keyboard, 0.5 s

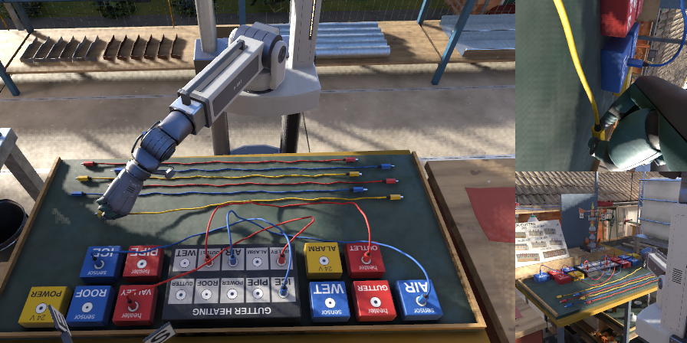R -401 797 531, -79 61 0, 2 3 -100, 0, tips 14 41 122, 15 64 122, 7 33 71, -8 28 64, -17 30 56. Base. Camera 849, 0 77 64, 100 0 0

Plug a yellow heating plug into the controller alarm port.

> r2 w3 B -1 0 0.0
